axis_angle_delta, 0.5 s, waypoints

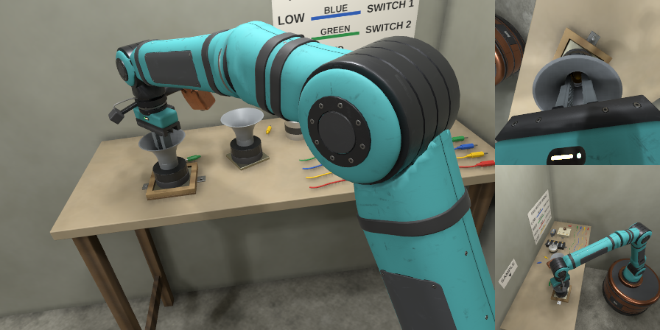R 780 358 89, 0 0 -100, 83 55 0, 16. Camera 9 295 514, 83 -14 -55, -24 -96 -11

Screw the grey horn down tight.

position: 0.0 0.0 0.1; rotation: 0.00 0.00 -1.00 41.4; gripper: 2.1
